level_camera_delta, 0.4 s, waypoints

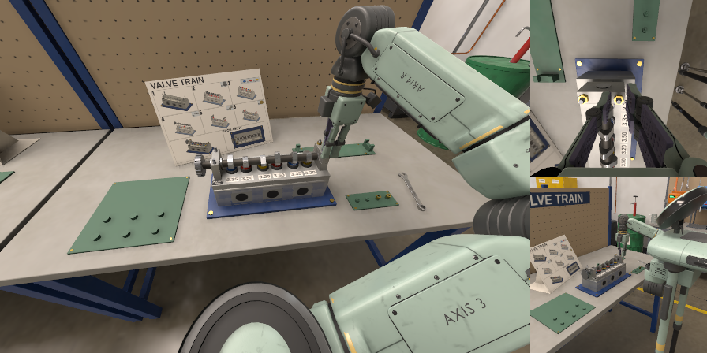R 171 284 394, 0 100 0, 12 0 -99, 21. Base. Head -7 45. Camera 459, 0 70 71, 100 0 0

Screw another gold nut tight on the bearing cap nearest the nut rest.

R499501501500388500500 B500500500 E500500
